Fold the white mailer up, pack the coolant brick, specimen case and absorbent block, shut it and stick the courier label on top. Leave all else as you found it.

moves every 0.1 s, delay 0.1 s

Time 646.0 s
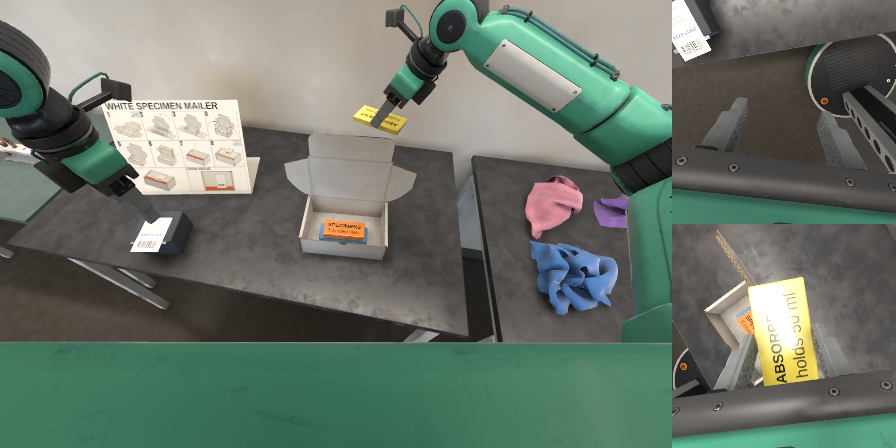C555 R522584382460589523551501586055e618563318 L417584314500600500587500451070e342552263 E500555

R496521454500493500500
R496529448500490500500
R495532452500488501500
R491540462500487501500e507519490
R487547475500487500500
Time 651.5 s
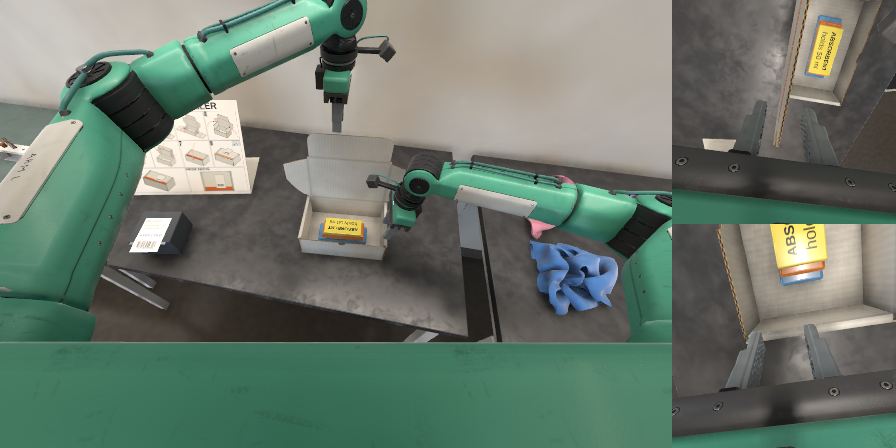C555 R532649349479598502509500600040e626586306 L499590383500600500490500400030e422552333 E500555

L500499499500500500496
hold
R499499500 L499499499500499500496
hold
R498499499 L498499499501500500496
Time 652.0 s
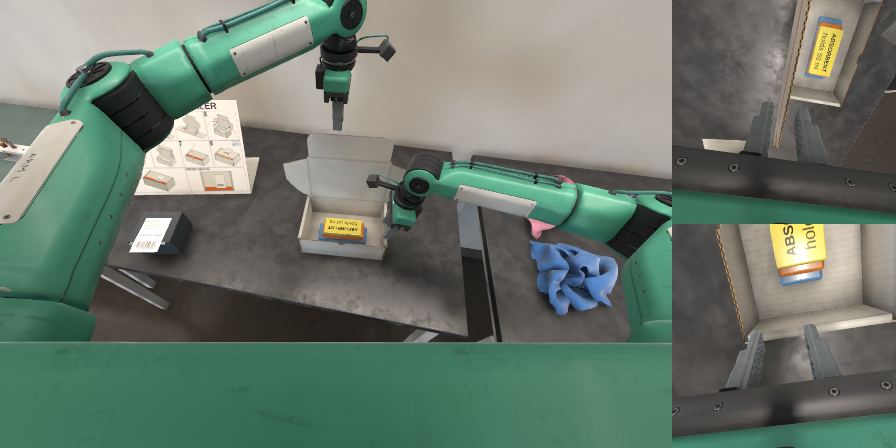C555 R531649349479598502509500600040e626586306 L499590383500600500491500400022e422552333 E500555

hold
L499499498500500500496
hold
L499499499500500500496
L499499499
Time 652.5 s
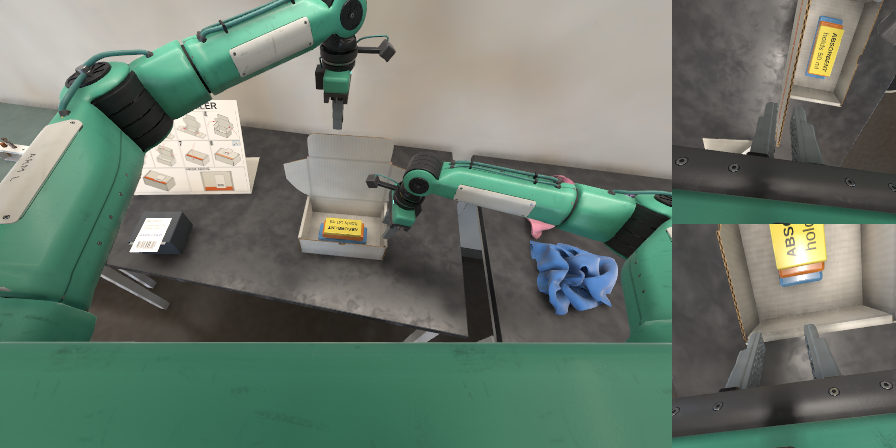C555 R531649349479598502509500600040e626586306 L499590383500600500491500400010e421552333 E500555

L499499499500500500497
hold
R499501499 L499501498500500500497
R500507499 L500506499e502502500
R500511499 L501511500e502503500
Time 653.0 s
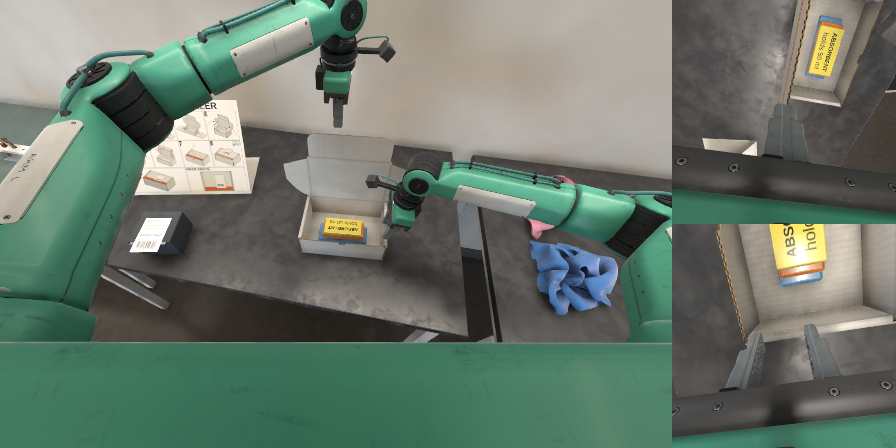C555 R531649349479598502509500600040e626586306 L499591383500600500491500400000e422552333 E500555

R500510500 L500511500
R499506500 L499509498
L498508496
L499506496
L499504496
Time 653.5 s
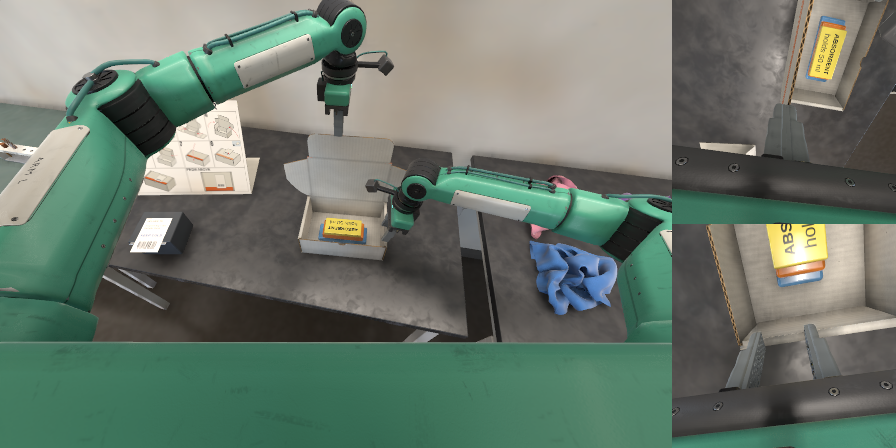C555 R531653350479598503509499600040e626588306 L499597383500600500491500400000e421555333 E500555

L499505495
L499506494
L499507493
L498507491
L498508488
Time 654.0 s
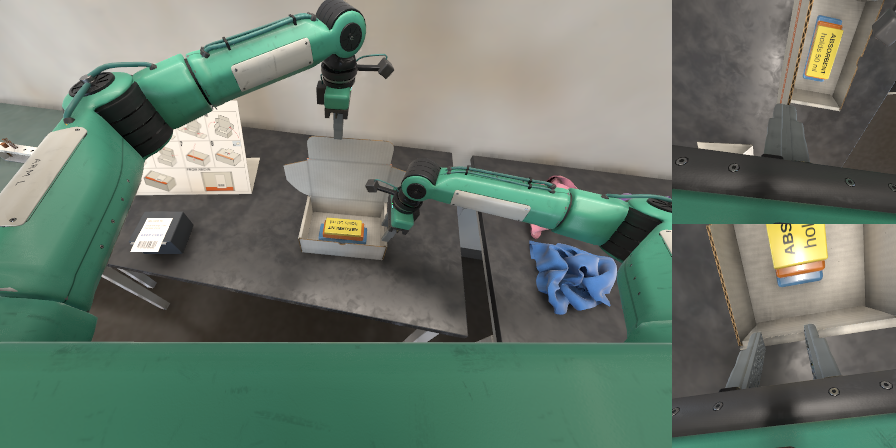C555 R532653350479598503509499600040e626588306 L499597380500600501491501400000e420555333 E500555

L498510484
L498514481
L498518480
L498522481
L498526484499500500500
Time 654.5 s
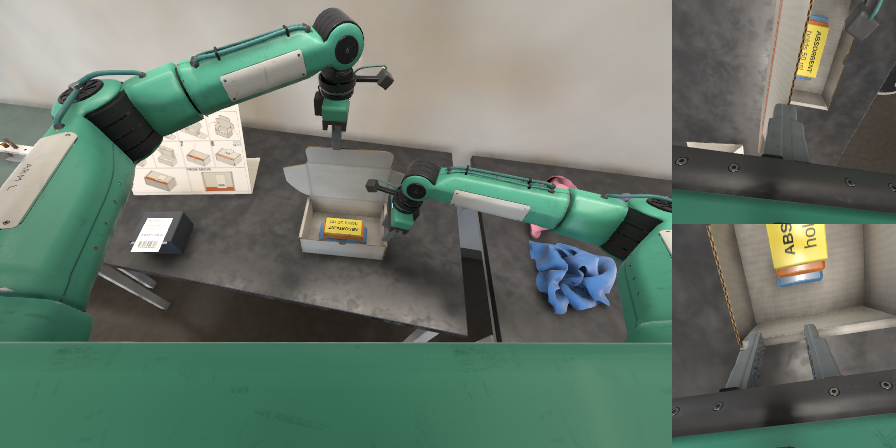C555 R532653351479598503509499600040e626588307 L498599372500600501491501400000e416557333 E500555

L498525486
L498522487e494510498
L499521489e495509498
L499522493
L499511496500500498500
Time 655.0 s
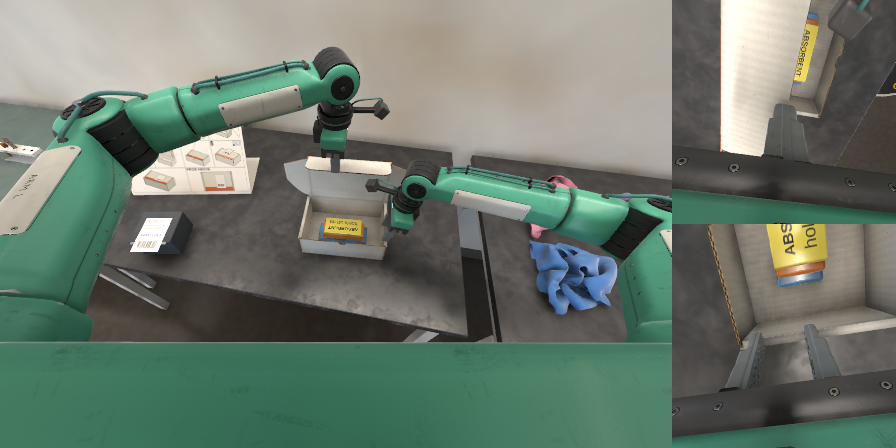C555 R531653350479598503509499600040e626588306 L498610365500600500491500400000e411563331 E500555

L499483498499500494500
R501494498499500501500 L493461501499500490500
R505471498500500504500 L479461506498501488500
R510450499500500507500 L465473511498501488500
R516443503500501509500 L455486514498500488500
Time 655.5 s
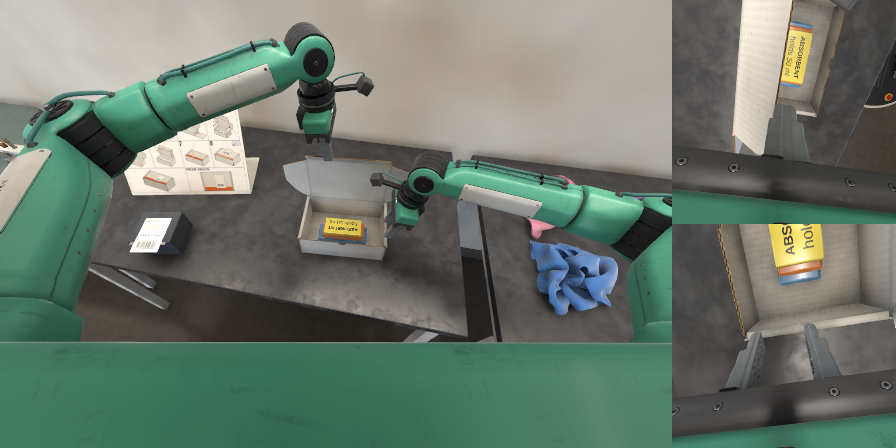C555 R533645349475597503509500600040e628586304 L492599366515599498490499401000e403562327 E500555

R521446508500501509500 L451497515498500488540e457509479
R526451515501500509500 L450503517498500488500
R529456522501500509500e516482486 L453508518499500488500
R529463529500500509500 L460518521499500489500
R526473538500500509500 L467529523498500489500
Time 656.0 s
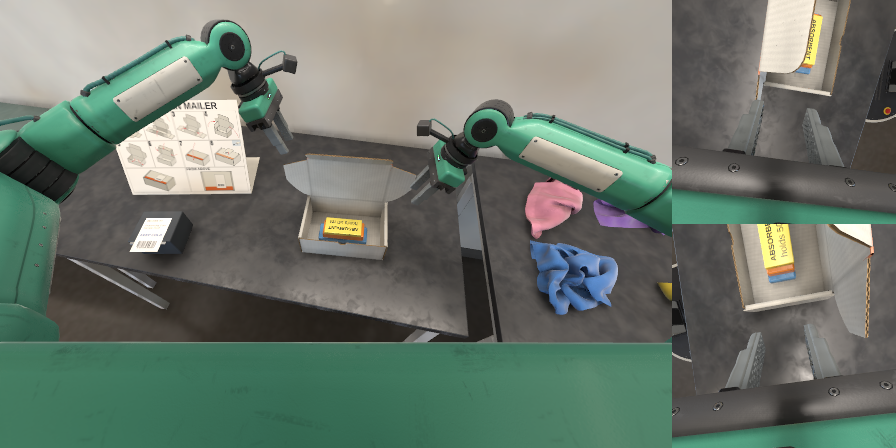C555 R548616360458590503510501600040e641573295 L465601377539592495490499401040e379570314 E500555

R518490548501500509500 L478538523498500488500
R509501546501500507500 L487536520499500490500
R503503525 L495521510
R500500505500500501500 L499504501
hold
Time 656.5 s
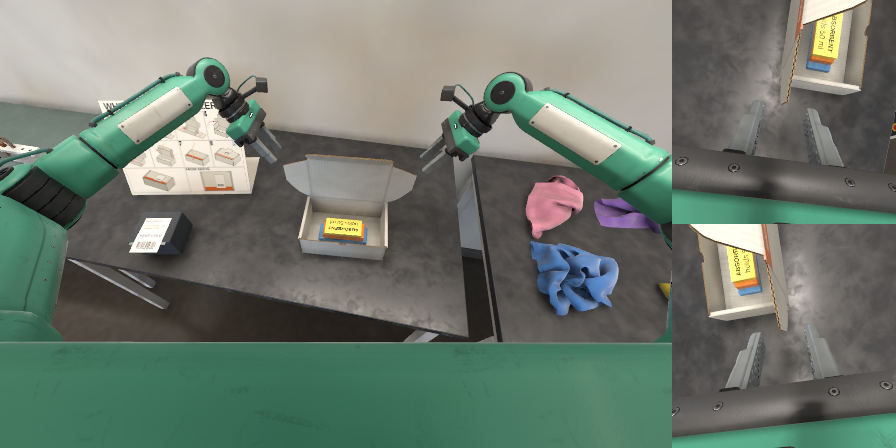C555 R554614376449586503509502600040e637575298 L458615384551586493489498401040e378579310 E500555

R500499497501501500500
L500500499500500500500
hold
hold
hold
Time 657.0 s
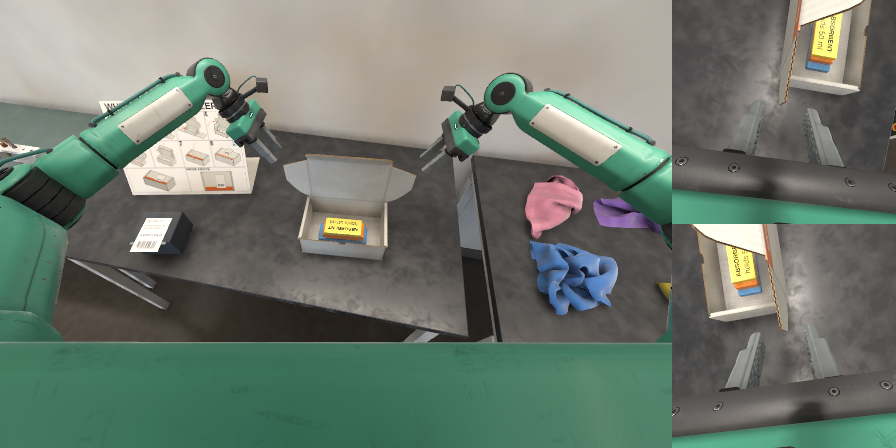C555 R553614377448586504510502599040e637575299 L458615385551586493489498401040e378579311 E500555

L500497498
R499499498
hold
hold
hold
R494509499501500500500 L506509498501500500500
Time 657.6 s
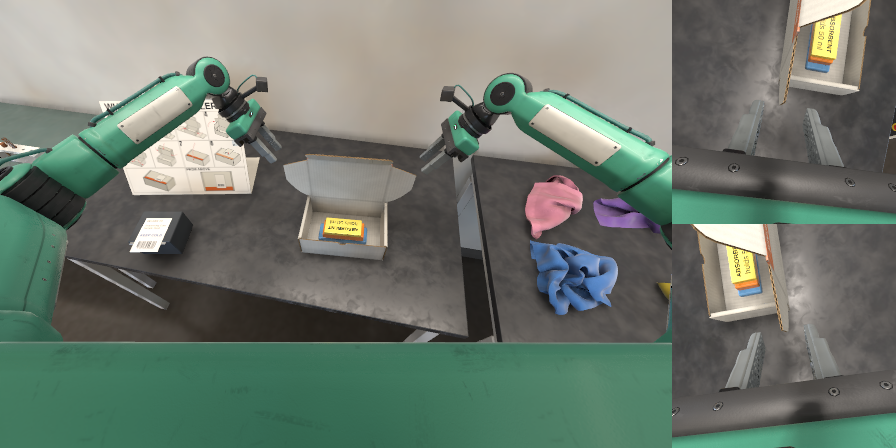C555 R553614377449586504510502599040e637575299 L458614385551586493489498401040e378579311 E500555

R489518499502499500500e494506505 L512518496502500499500
R486522499502499500500 L514523496502499499500
R487520499502500499500 L513522496502499500500
R490515499 L509515497
R494509499501500500460 L505508497501500500460
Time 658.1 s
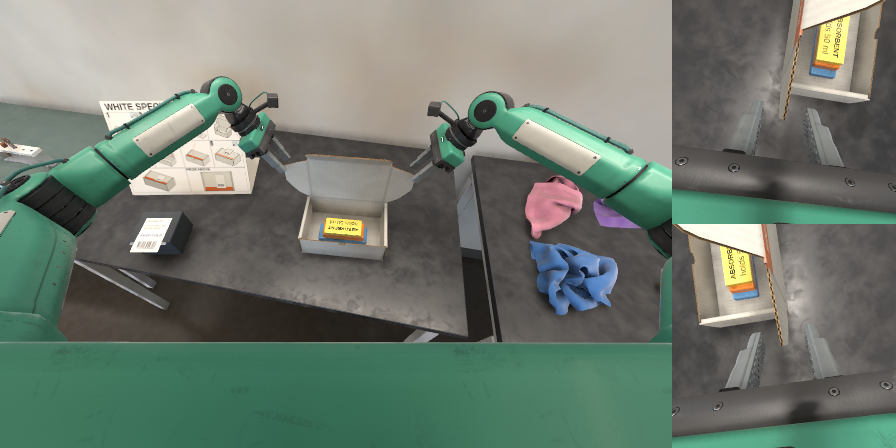C555 R548623376449586505509499600040e635579300 L464623384551586496490501401040e380584311 E500555

R497504499 L502503498
L501501498
hold
hold
hold
L500500499
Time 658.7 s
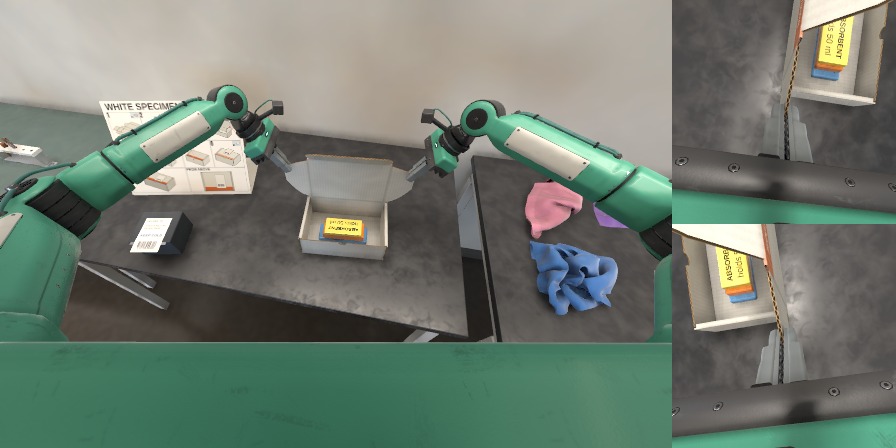C555 R546626377449586506509498600002e634580300 L465626383551586497490502401002e380585311 E500555

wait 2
R498500492500515500500 L501500491500485499500e488499492
R496500485500531500500 L501500484500469499500
R493500480500537500500 L503500479501464499500
R491501482500537500500 L506500480501463498500
R488501485501537500500 L508500482501464498500
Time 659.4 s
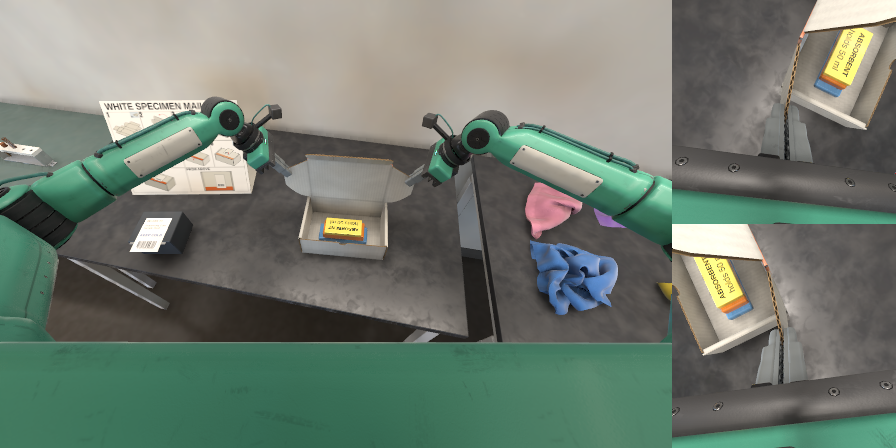C555 R545626372454585525544498590002e639579295 L466626379549585516526502404002e372584304 E500555

R486502486501537500500 L510500483501464498500
R484503486502536501500 L513501483501464498500
R483503487503535501500 L515501484502465497500
R481503489504536501500e471523524 L516502485504465496500
R480504491505536502500e463525527 L517502486505465496500
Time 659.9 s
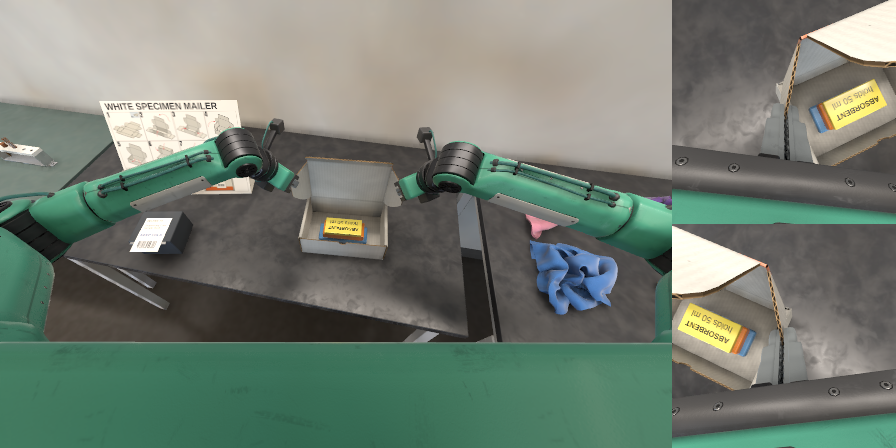C555 R539626365480583553591497540002e635586298 L471627370529583548582503443002e372590302 E500555

R480505492507535503500e457529526 L518503487506465494500
R481506491510532503500e456531521 L518505488508468493500e537528511
R487511488515520501500e471527508 L512509485514481494500e519525498
R493515484520506499500e490521494 L504513482520495496500e499522484
R496518481522499497500e499520488 L501516480522501497500e490522477
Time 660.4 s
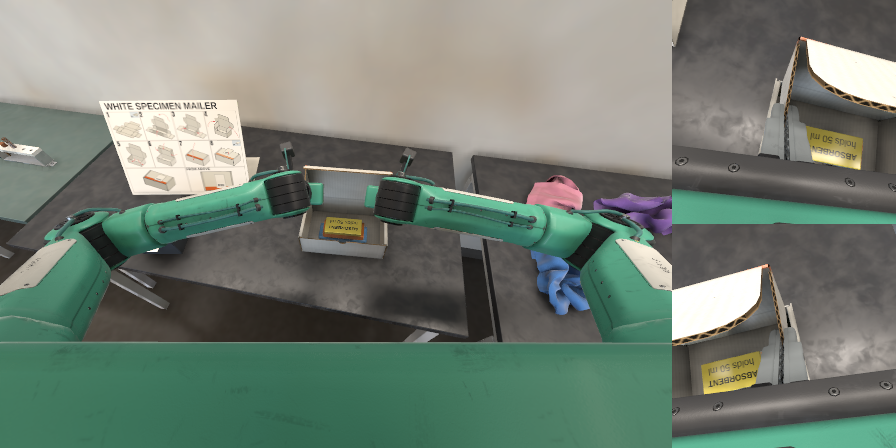C555 R530629359511571569598503481002e615600307 L478630363501571570600499500002e387604305 E500555

R496519483522499496500e497520488 L501517482522502497500e491521476
R496520486522499496500e495519489 L501518485522502497500e494520477
R497521488521499496500 L501518487521502498500
R497520490519499496500 L502517489520502498500
R498518492517499496500 L502515490517502498520
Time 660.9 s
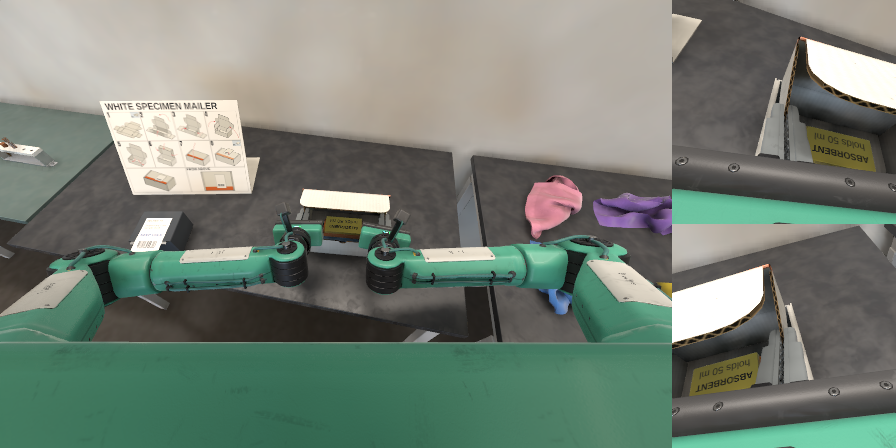C555 R529639352514537592598507482002e614611301 L477640356503537593600494499002e383615293 E500555

R498512494511499497500 L503509492511502499500
L502501491
L499496482e497499497
L496493473e493500494
L486491479e484495491
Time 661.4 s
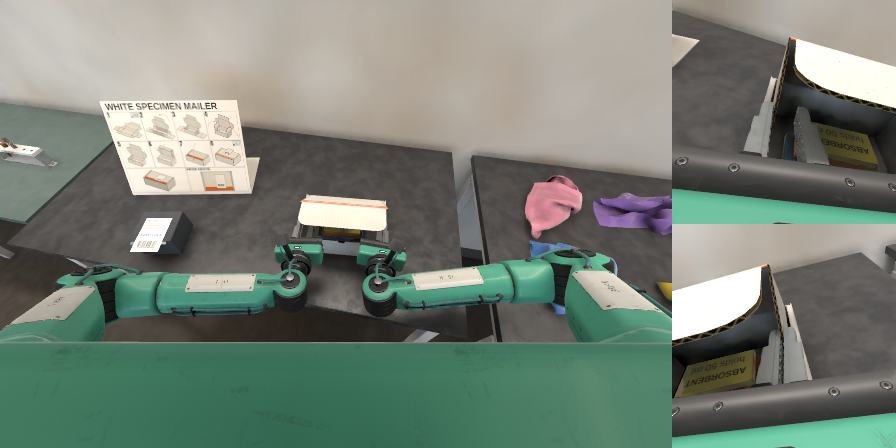C555 R529644350513520597599507485002e613615298 L477644351504521598600493497022e383620288 E500555

L475489491498501502500e475484492
L474482500490503513500e474471504
L480475502482507524500e480461518
L491469504477511528500e490456530
L500468504476513528500e500455537
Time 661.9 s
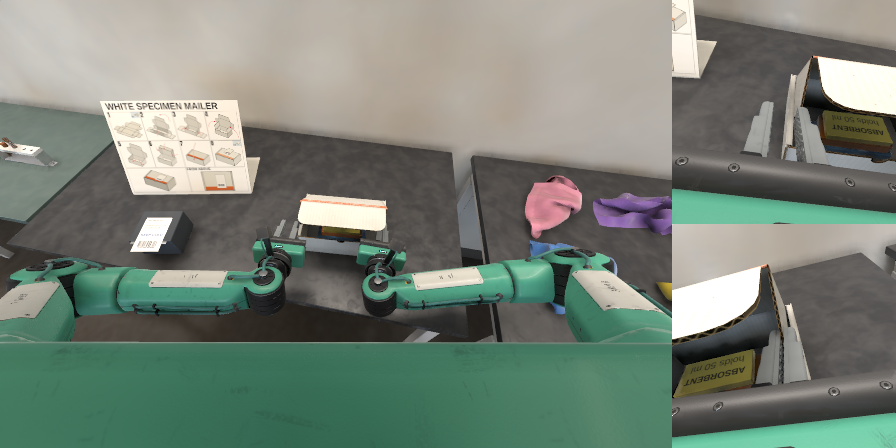C555 R529644350514521597599507485002e613615299 L467636346505536593599511491022e373609288 E500555

L505467504476516527500
L507467504476519525540
L513470503475521523540
L520476502475522521536
L527484501475524518500
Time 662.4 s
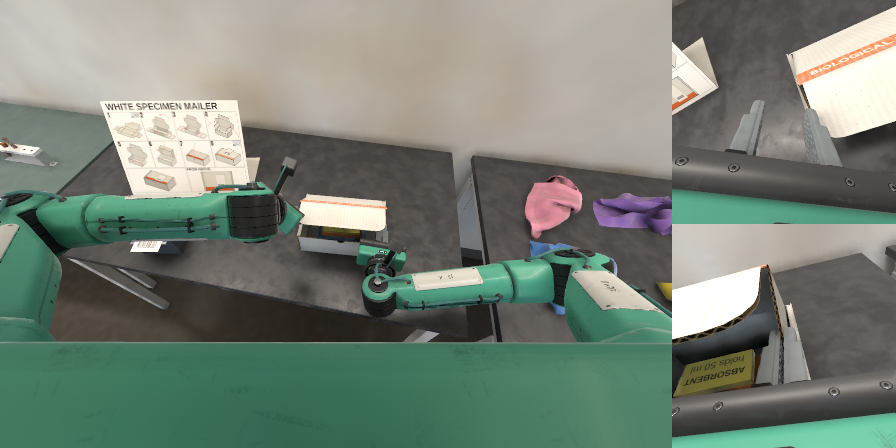C555 R529644350514520597599507485002e613615299 L470619348504575566575541449049e376585307 E500555

L531491499475526516500
L533496498475527513500
L533498497475528511500
L533499497475529508500
L533500498475528505500
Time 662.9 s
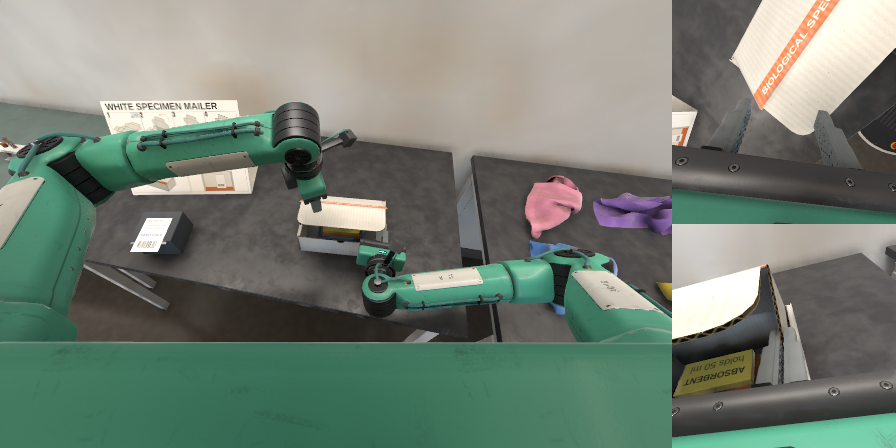C555 R529644350513520597599507485002e612615298 L486614348501597522528521406063e394572323 E500555

L532503498480523502500
L530509497486517500500
L519519497493509500500
L508526498
R500500500 L501523499
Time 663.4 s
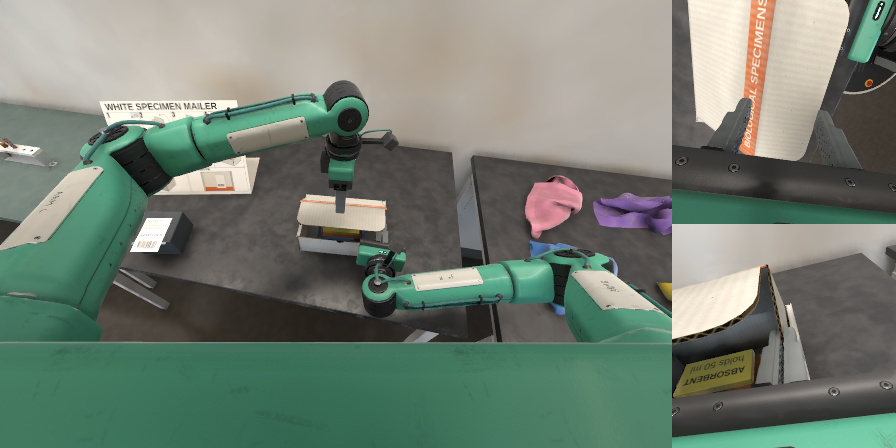C555 R528644350513520597599506485002e612615298 L502618347499599489491489401063e413574329 E500555

L499517500501500500506
L499514501
L500513502502500499500
L500512503503500499500
R500500500499501500520 L500510503
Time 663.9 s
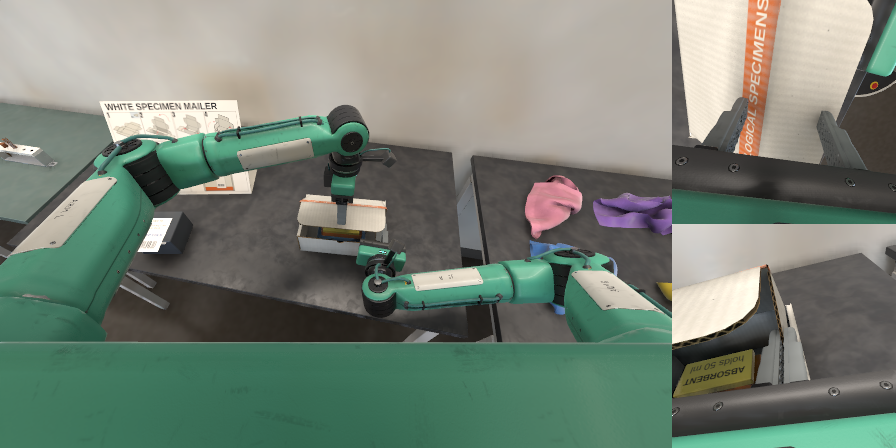C555 R528644350513520597599507485002e612615298 L503628348499600491490491401069e413580328 E500555

R500500498
R499499494 L500501500501500500503
R497495483e498502500
R498492473499499501500e503508490 L499500499
R517492477494497505500e529499475
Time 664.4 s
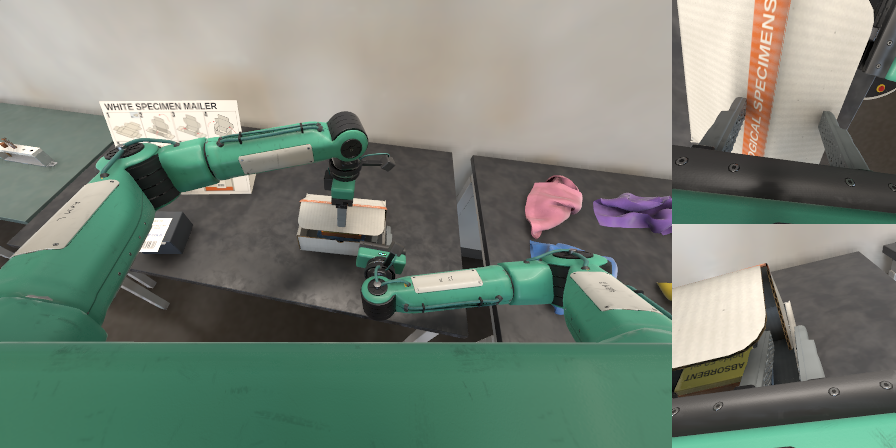C555 R528644347514521597599506484022e612616298 L503631349499600493490493401073e413581328 E500555

R537494488487494510500e555475469
R542494507480490514500e566448474
R536495523475488517500e562434478
R524497533472488517500e545436486
R513498537472488515500e527446496
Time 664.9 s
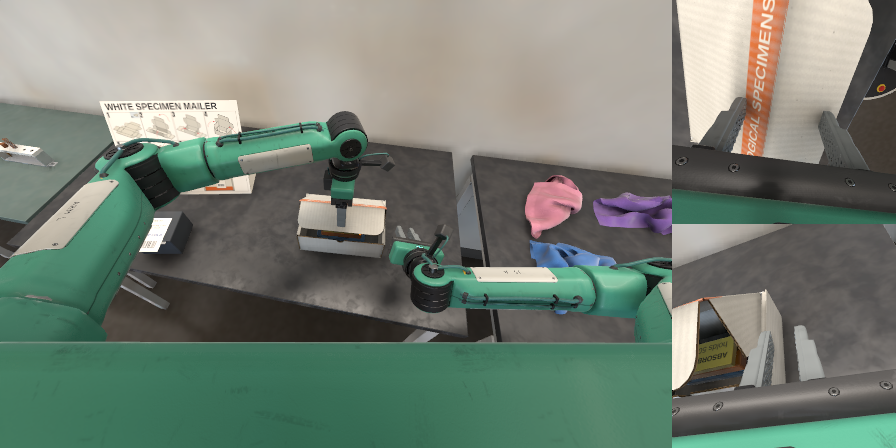C555 R543641346494548587597522494022e637599285 L502631349499600493490493401073e413581328 E500555

R507497537475489513500e512458506
R505496534478491511500e504467512
R504497530479491509500e498472517
R503498529479491508500
R502498530478492507500e486487526
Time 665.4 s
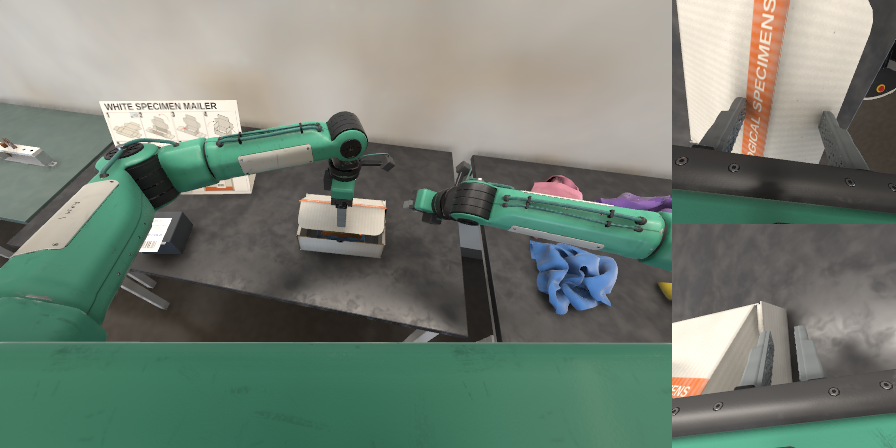C555 R548640365466577554591541499022e645577288 L503631349499600493490493401073e413581328 E500555

R500498530478491506500e480504527
R493500529476490506540e469514535
R482503529473489506540e454515547
R469503527474489505540e442512553
R459504518481491503523e443510545
